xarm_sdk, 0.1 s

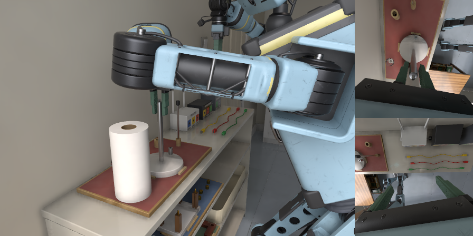R 324 -380 365, 0 0 -100, 0 -100 0, 110. L 447 52 215, 0 0 -100, -96 27 0, 27. Base. Camera 168 808 446, 27 -91 -30, -96 -28 -1
right.set_servo_cartesian([324.1, -380.0, 364.7, -179.8, 0.0, 0.1])
right.set_gripper_position(850)
left.set_servo_cartesian([446.9, 51.8, 215.4, -179.9, -0.1, -105.7])
left.set_gripper_position(212)
base.move(0.0, 0.0, 0.0)

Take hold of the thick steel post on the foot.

left.set_servo_cartesian([446.8, 50.8, 216.0, -179.9, -0.1, -76.6])
base.move(0.0, 0.2, 0.0)
